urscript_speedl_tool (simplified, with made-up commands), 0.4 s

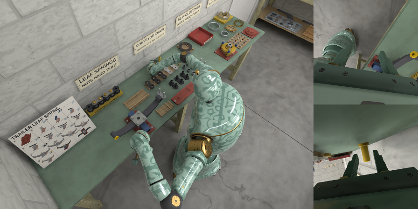R 17 1230 1237, 24 42 87, -96 0 26, 38. L -77 1022 313, 0 100 0, -85 -1 52, 70. Base. Camera 1268, 0 85 53, 100 0 0

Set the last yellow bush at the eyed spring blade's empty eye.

right: speedl(in_tool([0.012, -0.004, 0.074, 0.00, 0.16, 0.00]), a=5)
right: rq_move(167)
left: speedl(in_tool([0.000, 0.000, 0.000, 0.00, 0.00, 0.00]), a=5)
left: rq_move(93)
set_base([0.000, 0.000, 0.000])
